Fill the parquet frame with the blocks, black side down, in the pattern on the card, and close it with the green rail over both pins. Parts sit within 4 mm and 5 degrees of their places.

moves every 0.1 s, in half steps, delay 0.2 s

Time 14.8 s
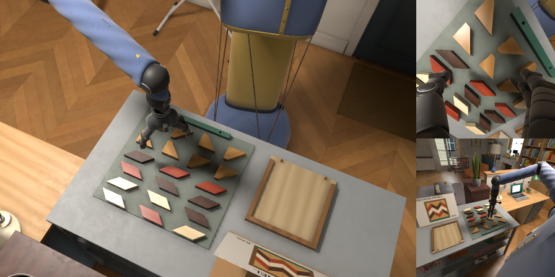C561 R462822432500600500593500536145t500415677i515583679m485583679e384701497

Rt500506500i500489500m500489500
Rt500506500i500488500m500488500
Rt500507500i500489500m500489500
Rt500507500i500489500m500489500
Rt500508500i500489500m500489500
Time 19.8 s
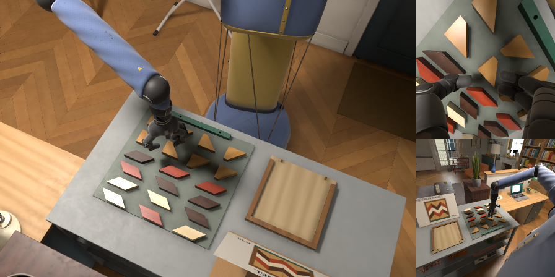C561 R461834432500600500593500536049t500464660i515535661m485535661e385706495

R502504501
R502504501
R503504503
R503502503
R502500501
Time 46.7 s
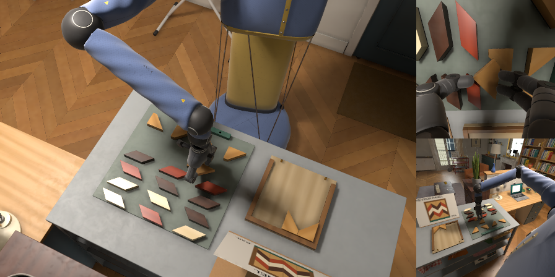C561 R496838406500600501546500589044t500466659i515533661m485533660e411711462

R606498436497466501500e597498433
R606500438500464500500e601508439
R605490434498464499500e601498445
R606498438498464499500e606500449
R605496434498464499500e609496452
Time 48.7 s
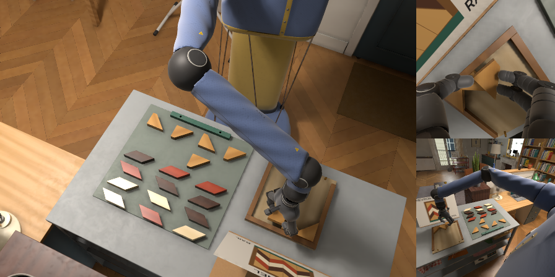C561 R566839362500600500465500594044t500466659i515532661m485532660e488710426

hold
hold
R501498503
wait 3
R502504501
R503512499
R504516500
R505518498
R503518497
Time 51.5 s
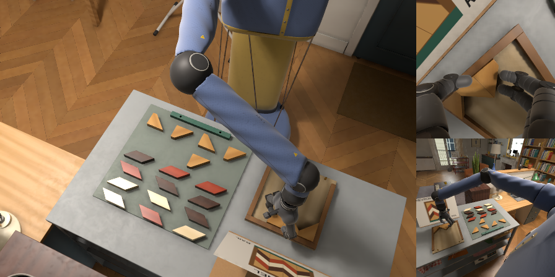C561 R565842361500600499465501594050t500463660i515536662m485535662e489713426

R448490594
R441496606
R439500612i500499500
R439500612
R442500610
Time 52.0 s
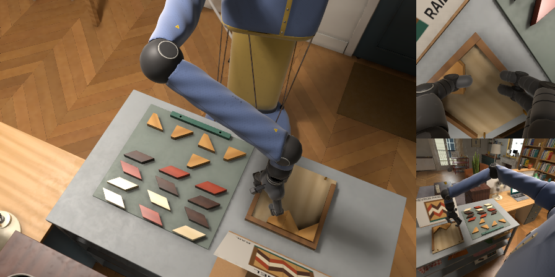C561 R553838382500600498465502594049t500463660i515536661m485535661e467707431

R442500610e422498534
R440500610
R441502606
R446506599
R458512580
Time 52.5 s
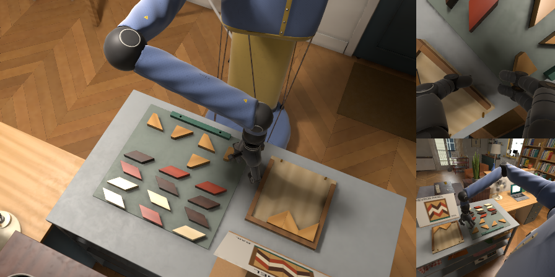C561 R536838412500600498465502594049t500464659i515535661m485535661e443706441

R473514552
R487512527
R498508512e492500503
Re497500501
hold
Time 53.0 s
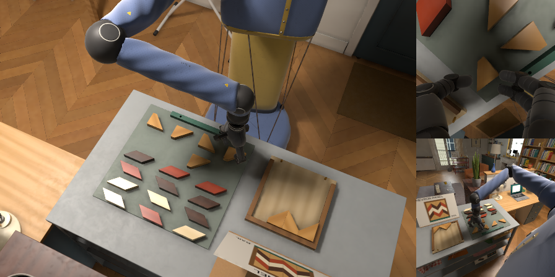C561 R526841430500600499465501594049t500464659i515535661m485535661e431709448

hold
hold
hold
R502510501t500501500m500499500
R503522499t500503499i500498499m500498499
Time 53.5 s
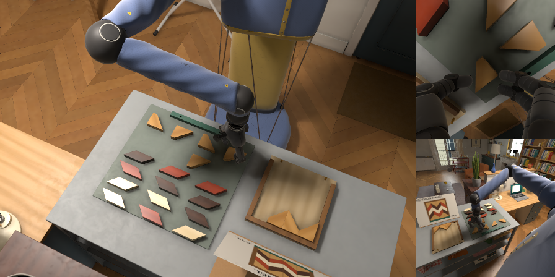C561 R526841430500600499465501594049t500464659i515535661m485535661e431709447

R503526499t500501500i500499500m500499500
R503522499t500502499i500498499m500498499
R502512501t500504499i500497499m500497499
Ri500496499m500496499
Rt500499500i500499500m500499500
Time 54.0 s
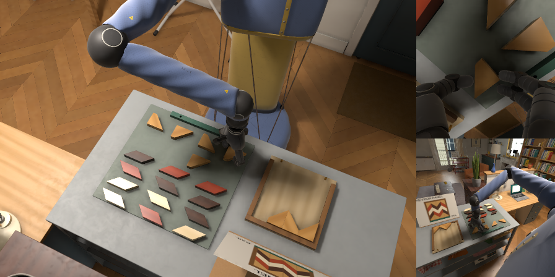C561 R526847430500600500465500594046t500465659i515534661m485534661e432713447

Rt500498500i500501500m500501500
Rt500504500i500496500m500496500
Ri500495500m500495500
R502498501
Rt500499500i500500499m500499500
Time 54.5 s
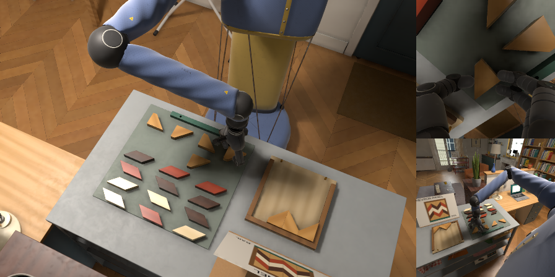C561 R526847430500600500465500594039t500469658i515530660m485530660e431713447

Rt500501499i500498499
Rt500503498i500497498m500497498
R504496501t500505498i500495498m500496498
R504478500
R503458497500498500500i500495499m500495499
R508452486500488500500e504462500
R513458471500476500500
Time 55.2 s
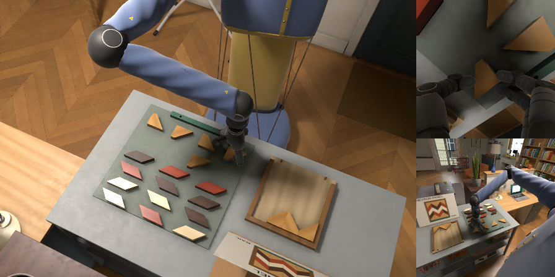C561 R526846430500600500465500594036t500470658i515529660m485528660e431712447

R524476445500458500500
R534490419501440503500e548476471
R540498404501428503500e570464463
R543498395500420500500e578464464
R543496396498420499500e574476469
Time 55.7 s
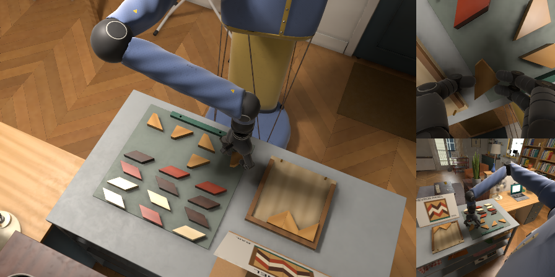C561 R530838417500600500437500578036t500470658i515528660m485528660e438703443

R541494396498420499500e574482471
R541496396498420499500e583486470
R543500396498422499500e591488471
R538500408497430501500
R530496428496444499500
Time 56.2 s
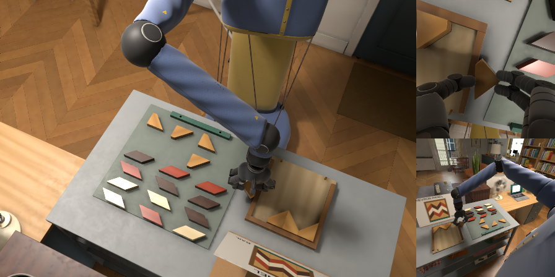C561 R542838388500600501401500512036t500470659i515528660m485528660e461695434

R521494452496462499500
R509496476498480499500
R505500491497492501500
R503502499
R503502503
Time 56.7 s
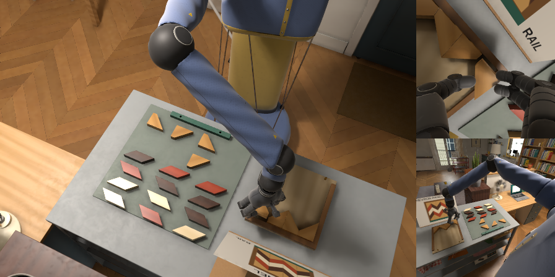C561 R548838370501600501406501466036t500470659i515528660m485528660e477693430

hold
hold
R502498501
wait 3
R503500503500498500500
R504504506
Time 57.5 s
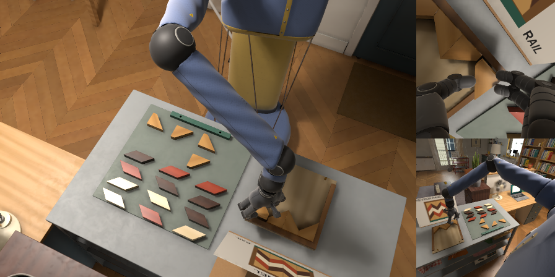C561 R548839369500600500406500466036t500470659i515528660m485528660e478693430

R505506504500498500500
R504506501
R504510500
R505516498
R501520496
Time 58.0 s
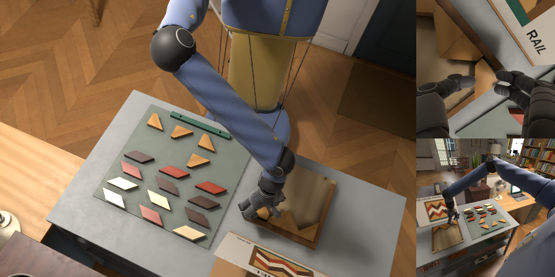C561 R549841370500600500407500464036t500470659i515528660m485528660e478694429

R500520496
R501514498
R500506500
hold
hold
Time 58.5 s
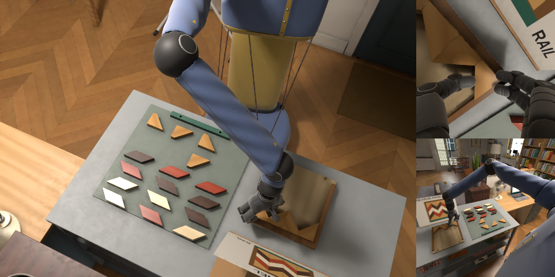C561 R549847368500600500407500464036t500470658i515528660m485528660e480698428

hold
Rt500503499i500498499m500498499
Rt500500501i500499500m500499500
Rt500498500i500502500m500502500
Rt500497500i500503500m500503500
Rt500496500i500504500m500504500
Rt500498500i500503500m500504500
hold
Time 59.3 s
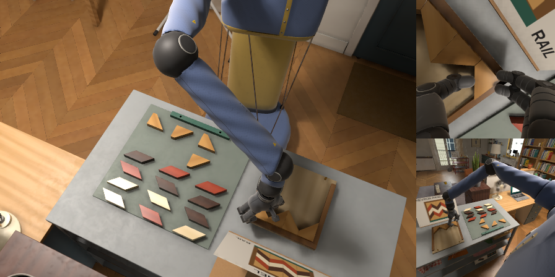C561 R549847368500600500407500465040t500468659i515530660m485530661e480699428

R504496501
R501486503500502500500
R498466506500508500500
R487456510500524500500
R471462519500546500500
R457476528500568500500
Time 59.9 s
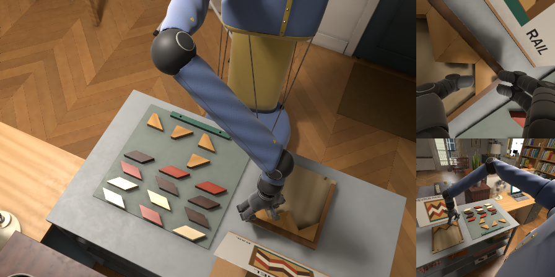C561 R548842369500600500405500469044t500466659i515532661m485533661e478696429

R445488532500588500500
R441498535501596498500
R441500537501598498500e424534524
R441498537502598501500
R441498537502598501500
